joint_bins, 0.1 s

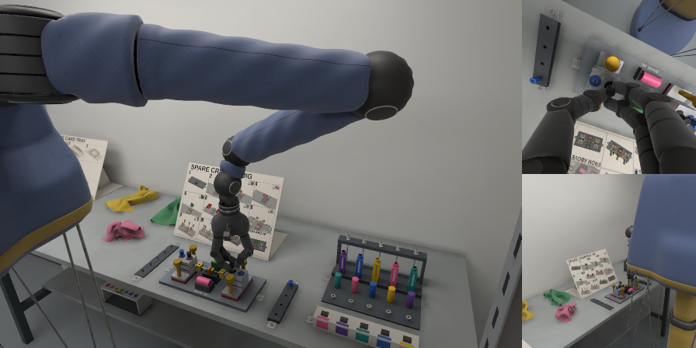R joints 82 60 -122 129 -60 -27 44, 456 -331 902, 0 0 -100, -33 94 0, 0, tips 0 -12 175, 15 14 177, -15 1 174. Torso joints 915. Base. Camera -276 -783 1543, 83 40 -38, 42 -91 -3

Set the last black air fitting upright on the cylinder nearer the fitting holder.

129 128 128 129 127 128 129 0 128 128 128 128 128 128 128 128 128 128 128 128 128
